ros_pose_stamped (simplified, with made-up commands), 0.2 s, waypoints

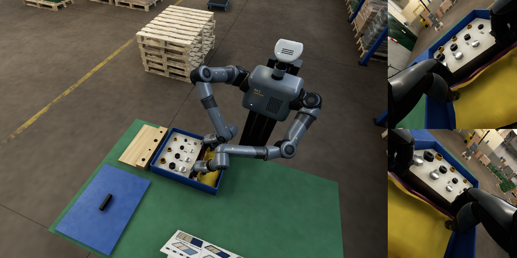R 425 -202 908, 0 0 -100, 21 -98 0, 22, tips 17 28 124, 25 66 125, 6 66 124, -14 66 121. L 595 -165 908, 0 0 -100, -21 98 0, 22, tips 17 -28 124, 25 -66 125, 6 -66 125, -14 -66 121. Base. Camera 1148 78 1985, -58 -31 -76, -50 86 3
right_pose: {position: {x: 0.4253, y: -0.2018, z: 0.9084}, orientation: {x: -0.995, y: -0.104, z: 0.001, w: 0.002}}
right_gripper: {position: 0.0221}
right_thumb: {thumb_x: 0.0166, thumb_y: 0.0276, thumb_z: 0.1235}
right_index: {index_x: 0.0252, index_y: 0.0660, index_z: 0.1246}
right_middle: {middle_x: 0.0056, middle_y: 0.0664, middle_z: 0.1244}
right_ring: {ring_x: -0.0143, ring_y: 0.0659, ring_z: 0.1209}
left_pose: {position: {x: 0.5950, y: -0.1651, z: 0.9077}, orientation: {x: 0.106, y: -0.994, z: 0.001, w: 0.000}}
left_gripper: {position: 0.0217}
left_thumb: {thumb_x: 0.0168, thumb_y: -0.0280, thumb_z: 0.1236}
left_index: {index_x: 0.0253, index_y: -0.0662, index_z: 0.1246}
left_middle: {middle_x: 0.0056, middle_y: -0.0662, middle_z: 0.1247}
left_ring: {ring_x: -0.0143, ring_y: -0.0660, ring_z: 0.1210}
base: {forward: 0.0000, left: 0.0000, turn_left: 0.000}

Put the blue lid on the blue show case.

right_pose: {position: {x: 0.4250, y: -0.2010, z: 0.9232}, orientation: {x: -0.995, y: -0.104, z: 0.002, w: 0.001}}
right_thumb: {thumb_x: 0.0167, thumb_y: 0.0273, thumb_z: 0.1235}
right_index: {index_x: 0.0252, index_y: 0.0664, index_z: 0.1245}
right_middle: {middle_x: 0.0056, middle_y: 0.0665, middle_z: 0.1244}
right_ring: {ring_x: -0.0143, ring_y: 0.0660, ring_z: 0.1209}
left_pose: {position: {x: 0.5947, y: -0.1644, z: 0.9235}, orientation: {x: 0.102, y: -0.995, z: 0.001, w: 0.000}}
left_gripper: {position: 0.0225}
left_thumb: {thumb_x: 0.0166, thumb_y: -0.0275, thumb_z: 0.1239}
left_index: {index_x: 0.0255, index_y: -0.0665, index_z: 0.1247}
left_middle: {middle_x: 0.0056, middle_y: -0.0663, middle_z: 0.1247}
left_ring: {ring_x: -0.0140, ring_y: -0.0661, ring_z: 0.1209}
